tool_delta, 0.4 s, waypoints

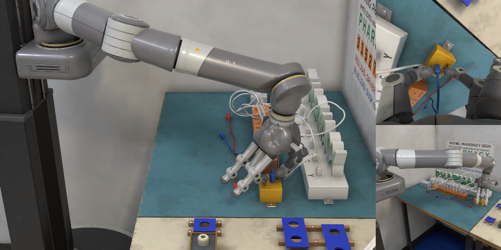R 188 810 1338, -11 99 10, -89 -5 -46, 21, tips 0 -23 158, 30 124 158, 0 21 160, -30 121 160. Base. Camera 1660, -1 44 90, 100 3 0

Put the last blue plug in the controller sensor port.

R505501472500499500499t500501500i500502499m500500500r500505496 B500500500
